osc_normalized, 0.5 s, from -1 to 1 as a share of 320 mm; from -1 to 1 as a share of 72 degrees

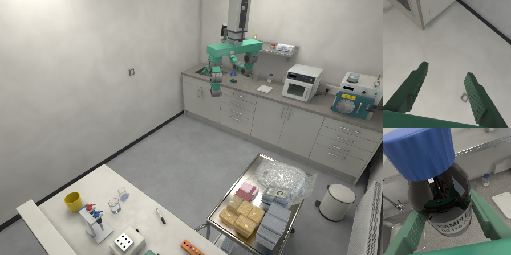R 557 -418 637, 27 -86 -43, -95 -31 0, 69. L 407 168 413, 85 7 -53, -37 79 -48, 64. Base. Camera -1953 1475 1437, 74 -36 -57, -44 -90 -1

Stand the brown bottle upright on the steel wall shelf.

[0.000, 0.000, 0.000, 0.000, 0.000, 0.000, -0.13, 0.000, 0.000, 0.000, 0.000, 0.000, 0.000, -0.24, -0.005, -0.313, -0.142]
